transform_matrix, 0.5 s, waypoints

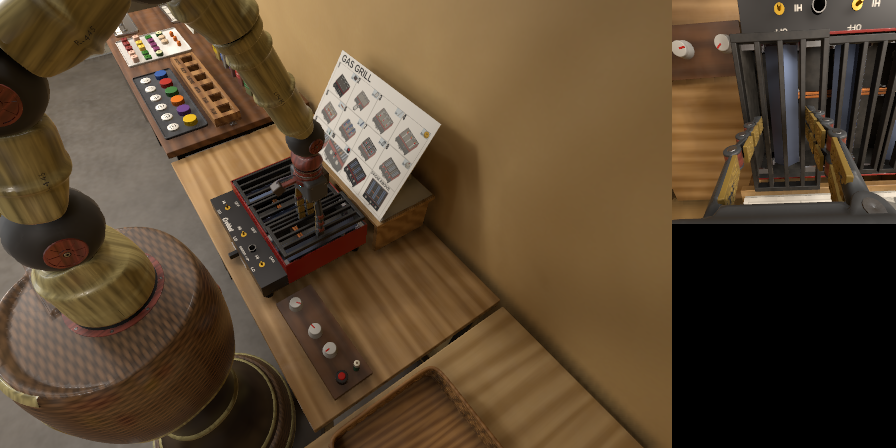R 490 -56 168, 0 0 -100, 24 97 0, 60. Base. Camera 79 -542 946, 45 43 -78, 69 -72 0
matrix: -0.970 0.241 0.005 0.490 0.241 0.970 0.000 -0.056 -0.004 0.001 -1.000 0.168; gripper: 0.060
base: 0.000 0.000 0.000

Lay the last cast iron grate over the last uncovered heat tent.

matrix: -0.970 0.241 0.006 0.493 0.241 0.970 0.001 -0.056 -0.006 0.002 -1.000 0.157; gripper: 0.051
